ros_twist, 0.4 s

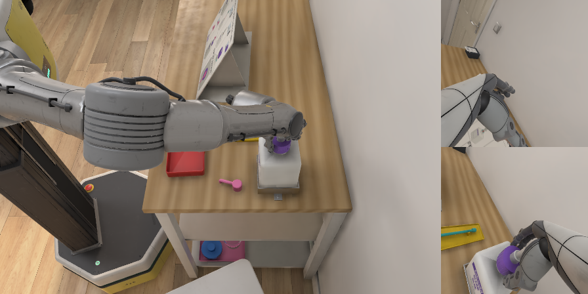R 654 -344 190, 0 0 -100, 97 26 0, 57, tips 13 14 134, 26 87 136, 7 87 135, -11 46 62. L 609 173 449, 51 -79 -34, -78 -59 19, 104, tips 9 10 133, 25 -112 135, 7 -113 135, -11 -113 131. Base. Camera 380 -828 927, 13 57 -81, 95 -32 -8

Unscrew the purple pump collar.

right_twist: {linear: {x: -0.001, y: 0.000, z: -0.003}, angular: {x: 0.00, y: 0.00, z: -0.27}}
right_gripper: {position: 0.063}
right_thumb: {thumb_x: 0.001, thumb_y: 0.004, thumb_z: 0.000}
right_index: {index_x: -0.002, index_y: 0.000, index_z: 0.000}
right_middle: {middle_x: 0.000, middle_y: 0.000, middle_z: 0.000}
right_ring: {ring_x: 0.000, ring_y: -0.004, ring_z: 0.014}
left_twist: {linear: {x: 0.000, y: -0.001, z: 0.000}, angular: {x: 0.00, y: 0.00, z: 0.00}}
left_gripper: {position: 0.104}
left_thumb: {thumb_x: 0.000, thumb_y: 0.000, thumb_z: 0.000}
left_index: {index_x: 0.000, index_y: 0.000, index_z: 0.000}
left_middle: {middle_x: 0.000, middle_y: 0.000, middle_z: 0.000}
left_ring: {ring_x: 0.000, ring_y: 0.000, ring_z: 0.000}
cmd_vel: {linear: {x: 0.000, y: 0.000}, angular: {z: 0.000}}
